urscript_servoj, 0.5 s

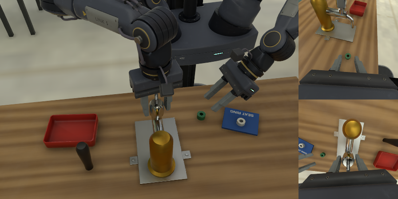R joints 38 54 75 84 -68 94 -150, 519 -233 137, 0 0 -100, 16 -99 0, 45. L joints -4 45 16 105 29 23 84, 461 -62 63, 8 -69 -72, -99 -11 0, 39. Torso joints 456. Camera 973 -305 658, -68 8 -73, 16 99 -4
servoj([0.6641, 0.9350, 1.3152, 1.4692, -1.1808, 1.6481, -2.6221]) # right
rq_move(151) # right
servoj([-0.0668, 0.7808, 0.2752, 1.8311, 0.4983, 0.4082, 1.4715]) # left
rq_move(164) # left
set_torso([0.456])

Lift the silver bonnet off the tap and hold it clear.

servoj([0.6230, 0.8471, 1.1748, 1.4644, -1.0732, 1.5555, -1.5464]) # right
servoj([-0.0655, 0.7829, 0.2760, 1.8312, 0.4984, 0.4064, 1.4699]) # left
